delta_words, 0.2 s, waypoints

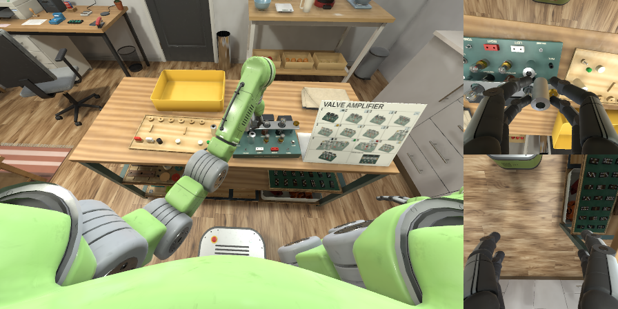R 599 609 92, 0 100 0, 1 0 100, 126, tips 18 -74 147, 18 74 147, -18 74 147, -18 -74 147. L 68 500 456, -2 99 17, -100 -1 -3, 28, tips 19 22 147, 18 -22 147, -18 -23 147, -18 23 146. Base. Camera 1478, 0 86 52, 100 0 0

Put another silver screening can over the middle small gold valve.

R right 0 tipaway 0i500500500m500500500r500500500 L right 53 down 7 near 3 cw 1 open 1t500500500i500500500m500505499r500494499
